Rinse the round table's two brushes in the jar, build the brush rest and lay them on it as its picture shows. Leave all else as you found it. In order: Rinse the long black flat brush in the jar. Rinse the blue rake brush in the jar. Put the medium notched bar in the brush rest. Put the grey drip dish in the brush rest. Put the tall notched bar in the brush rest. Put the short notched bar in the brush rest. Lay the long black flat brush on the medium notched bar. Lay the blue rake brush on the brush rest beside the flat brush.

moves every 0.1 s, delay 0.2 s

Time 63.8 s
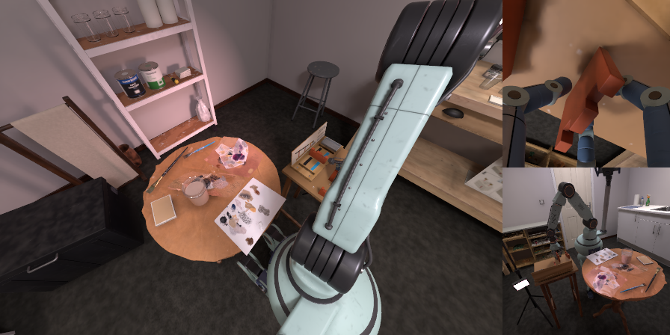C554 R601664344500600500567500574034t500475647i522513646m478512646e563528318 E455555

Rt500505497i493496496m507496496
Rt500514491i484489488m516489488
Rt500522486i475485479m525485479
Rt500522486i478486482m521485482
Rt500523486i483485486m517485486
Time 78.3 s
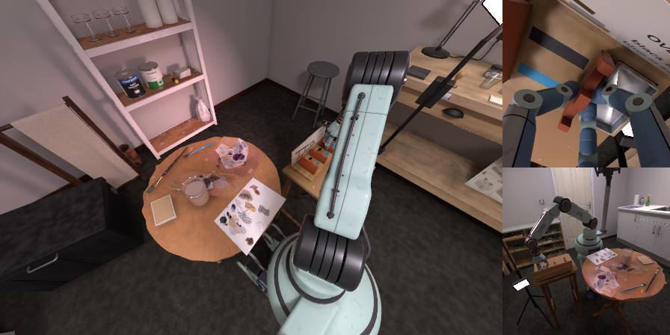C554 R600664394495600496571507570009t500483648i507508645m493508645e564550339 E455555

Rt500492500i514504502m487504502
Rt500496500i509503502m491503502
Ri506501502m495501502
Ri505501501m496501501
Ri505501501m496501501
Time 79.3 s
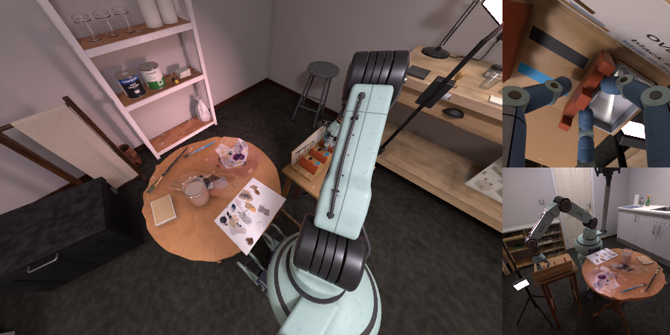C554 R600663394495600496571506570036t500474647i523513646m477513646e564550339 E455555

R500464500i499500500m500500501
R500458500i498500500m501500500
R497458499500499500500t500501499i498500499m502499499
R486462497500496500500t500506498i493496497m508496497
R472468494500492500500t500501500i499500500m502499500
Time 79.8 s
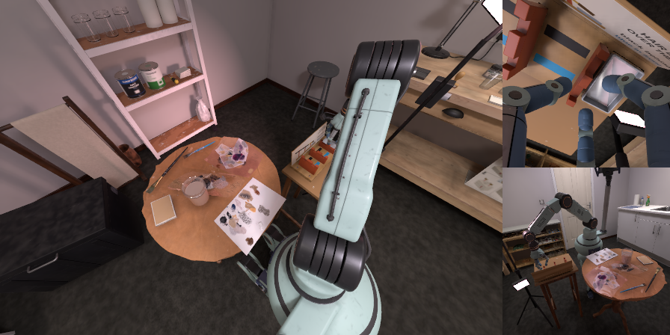C554 R600651394495600496571506570038t500474647i524513647m476513647e562544335 E455555

R456482491500488500500t500505498i493496497m507496497
R445495489500484500500t500510496i487493494m513493494
R440501488500483500500t500499501i500500501m499501501
R441502488500484500500
R442502488500483500500
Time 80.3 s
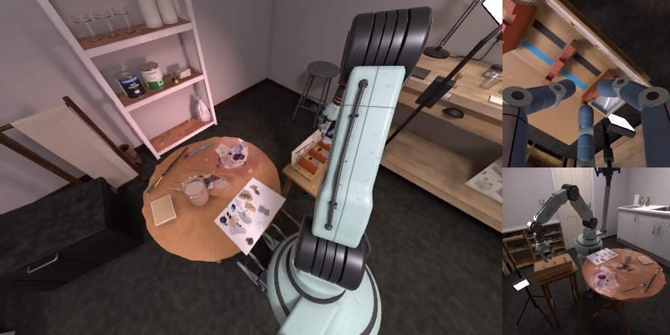C554 R581637391496600496557505582021t500481644i516509644m484509644e549532327 E455555

R441503488500483500500t500497501
R442503488500484500500
R441502488500483501500
R442502488500483501500
R442503488500484501500
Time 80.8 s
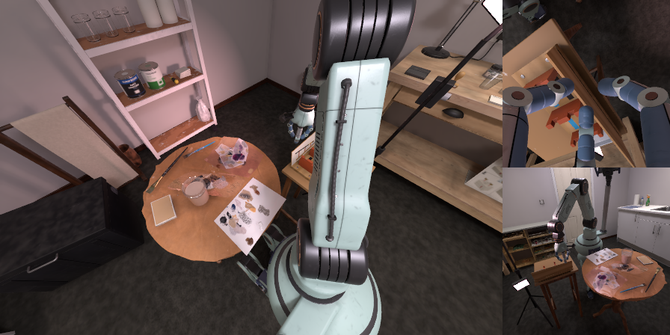C554 R548639384499600496528504596031t500476647i520512646m480512647e533525319 E455555

R441503487500484501500
R441502488501484500500
R441502488501483501500
R441502488500483501500
R441503488500484501500
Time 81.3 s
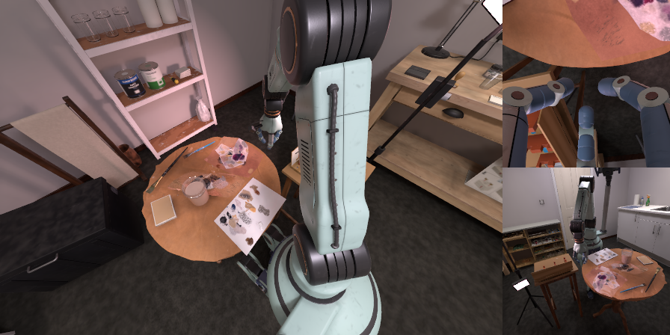C554 R516640377501600497497503600031t500476647i520512646m480512647e521523313 E455555

R441503487500484501500
R441503487500483501500
R441503487500483501500
R441503488501483501500
R441502488501484501500
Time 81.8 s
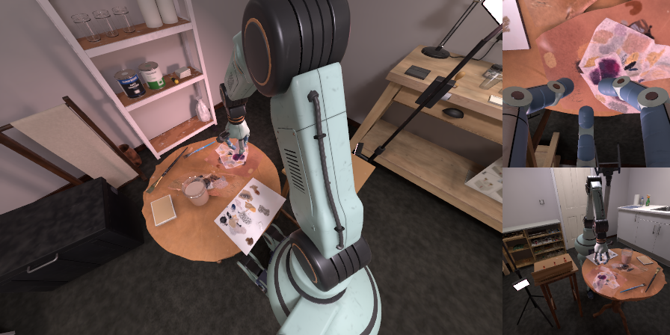C554 R484642371501600497466503594031t500476647i520512646m480512647e510525311 E455555

R441503487500484501500
R442503487500483501500
R442503488500483501500
R442502488500484501500
R442503487500484501500
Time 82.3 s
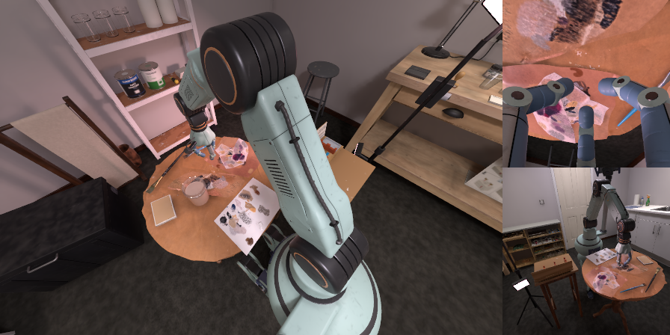C554 R451643364502600499437502578031t500476647i520512646m480512647e497532311 E455555

R442503487501484501500
R442503487501483502500
R443504488500484502500
R448508489500485501500
R457511491500488501500
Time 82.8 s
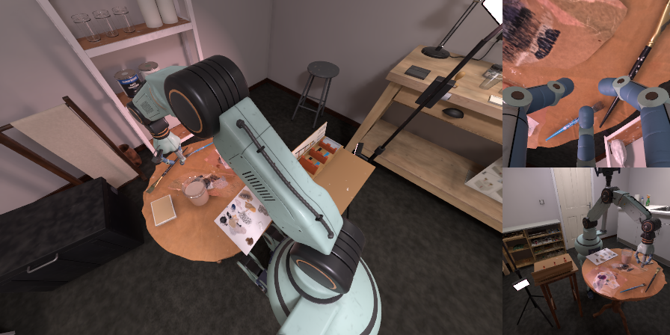C554 R419644357501600500416501554031t500476647i520512646m480512647e480545311 E455555

R476507495500493501500
R493502498
hold
hold
R494519503500502500500
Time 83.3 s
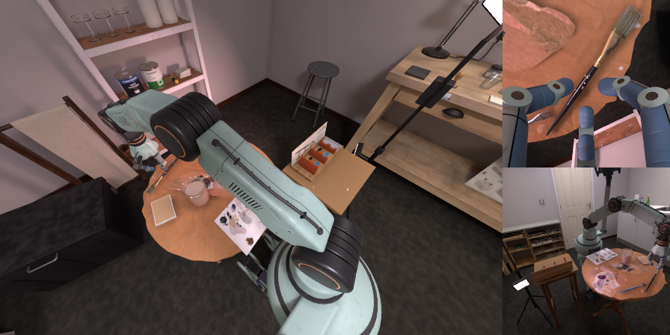C554 R400648354500600500408500538031t500476647i520512646m480512647e470558311 E455555

R489537505500504500500
R491537504
R496526502
R500518500501501501500
R501515500
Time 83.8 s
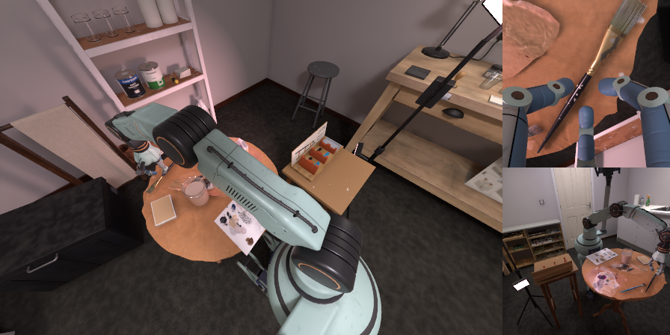C554 R397659355500600500409501542031t500476647i520512646m480512647e466567312 E455555

R501509499500500500500
hold
hold
Rt500505500i496498500m504497500
hold
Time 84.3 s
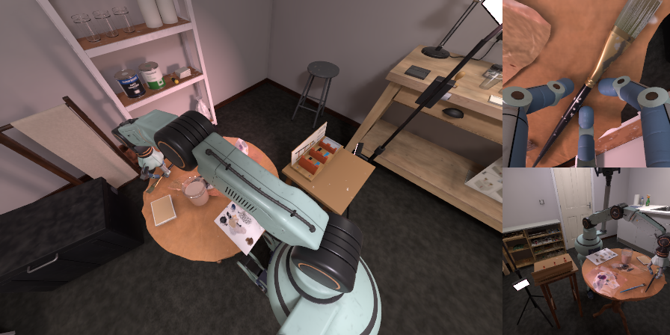C554 R397665355500600500409500542031t500477647i520512646m480512647e465570313 E455555

Rt500505500i496497500m505497500
Rt500505500i496497500m505497500
Rt500505500i496497500m505497500
Rt500505500i496498500m505497500
Rt500505500i496498500m505497500
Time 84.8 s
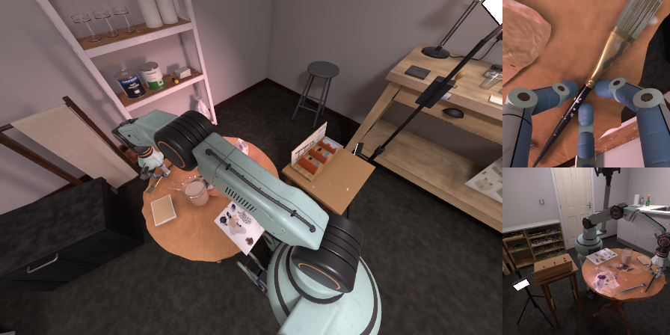C554 R397665355500600500409500542021t500482647i516509646m484509647e465570313 E455555

Rt500500499i496497500m505497500
R500502500i496497500m505497500
Rt500499499i495497499m506496499
Ri495497500m506496499
Ri495497500m506496499
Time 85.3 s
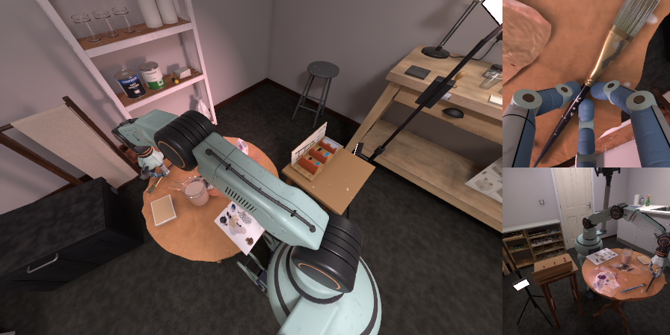C554 R397665355500600500409500542012t500484647i511507647m489507647e465570313 E455555

Ri496497500
Rt500502499i497498498m503498498
Rt500506497i494496495m507496495
Ri493495495m508495495
Rt500506498
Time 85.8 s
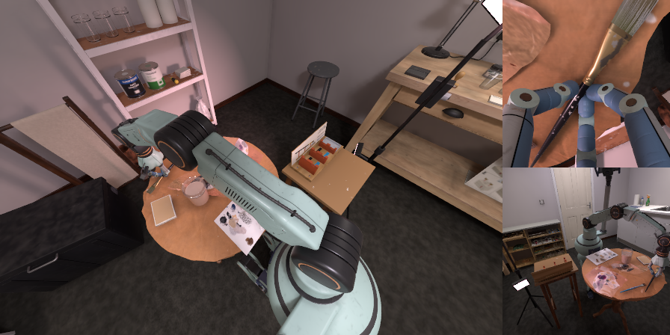C554 R397665355500600500409499542007t500482647i507505648m493504648e465570313 E455555

Rt500506498
hold
hold
R506489501500503500500
R515478502500508500500
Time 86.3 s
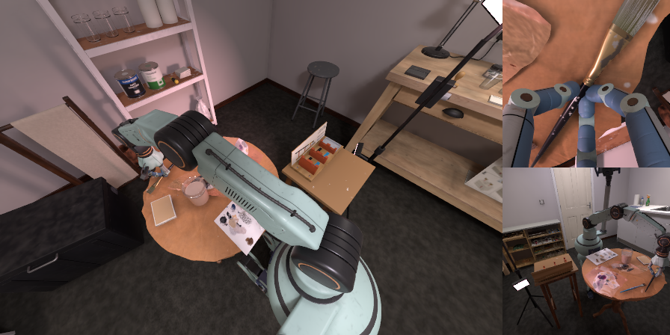C554 R397665355500600500409500542005t500484646i506504646m494504647e465570313 E455555

R533479506500517499500
R551487510500527498500
R559491512500531498500
R559492512500532498500
R559492511499532498500
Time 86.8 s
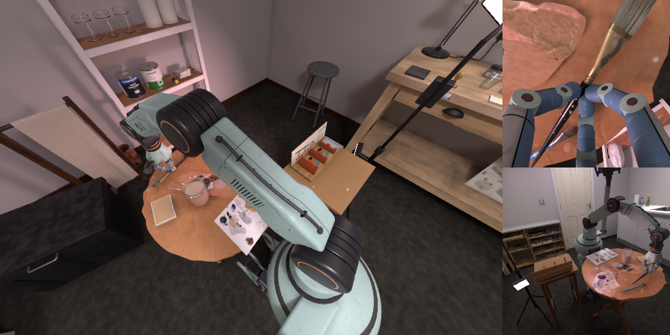C554 R411658358501600501423500564003t500485646i506504646m494503647e473556314 E455555

R560492512499532498500
R559492512499531498500
R559492512499531498500
R559492512499531498500
R559493511499531498500
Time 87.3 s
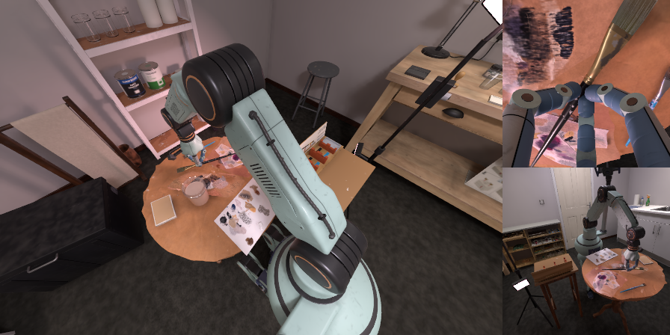C554 R444654364503600498474503596003t500485646i506504646m494503647e490539315 E455555

R559493512499531498500
R559492512498531498500
R559492512498531499500
R560493512499532499500
R560493511499532499500
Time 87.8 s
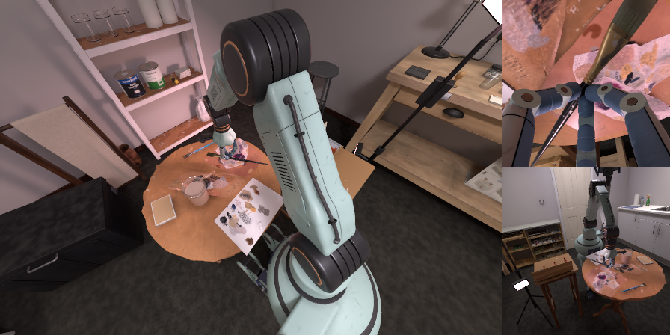C554 R477650370503600493533505594003t500485646i506504646m494503647e505531316 E455555

R560493511498531499500
R560492512498531499500
R559493511498531499500
R559493511498531499500
R560493512498531500500
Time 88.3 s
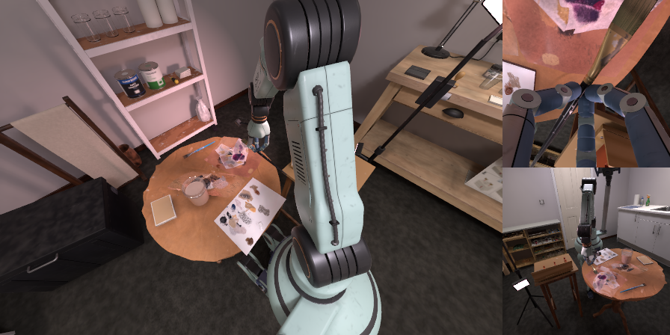C554 R510646376498599490581508558003t500485646i506504646m494503647e519527318 E455555

R560493511499531500500
R560493511499531500500
R559493511499531500500
R559493511499531500500
R560493510499531501500
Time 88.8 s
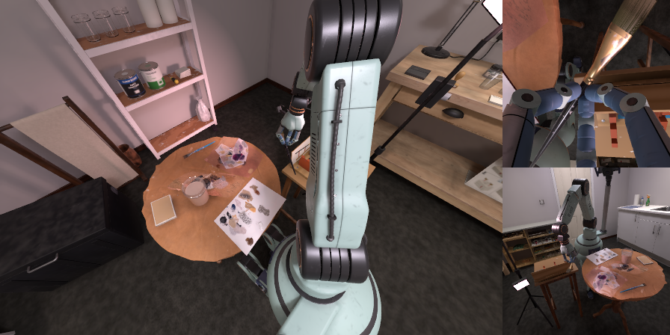C554 R543642381490599490599510501003t500485646i506504646m494503647e534527321 E455555

R560493510499531501500
R559495510499532501500
R555499510500530501500
R541512508500522500500
R524526504500512500500
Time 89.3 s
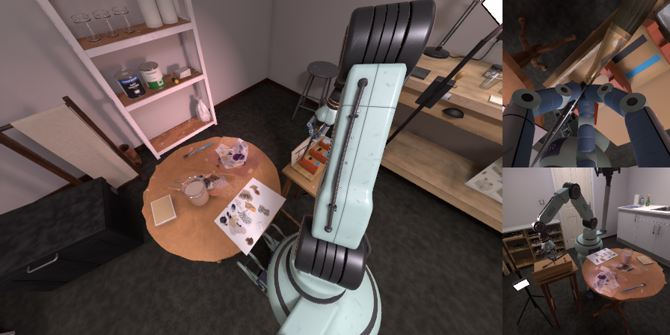C554 R576638387483598496582512444003t500485646i506504646m494503647e551531326 E455555

R511535502500505499500
R503535501
R499522500
hold
hold
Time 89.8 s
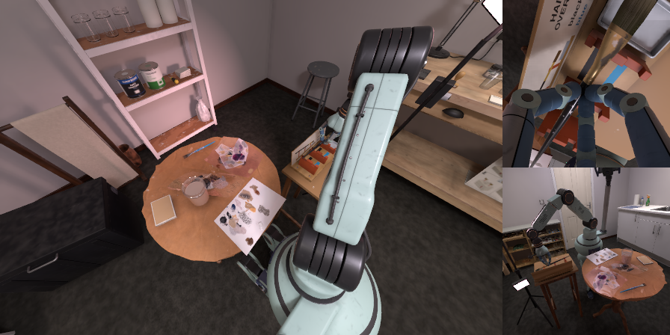C554 R589651390482598499567512427003t500485646i506504646m494503647e560540332 E455555

hold
R498504497500500501500
R496508494499500502500
R496509495
R498508498
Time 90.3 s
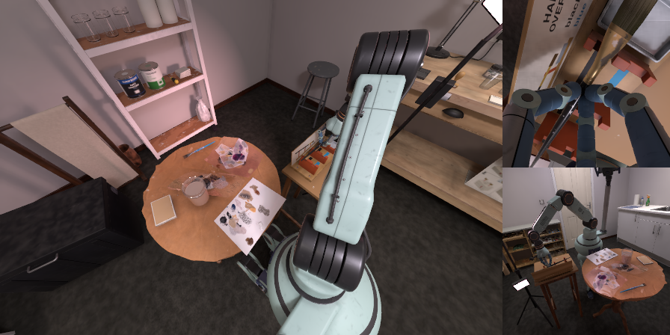C554 R588654389481598500567512427003t500485646i506504646m494503647e560540333 E455555

R499508500
R500507500
R500504500
hold
hold
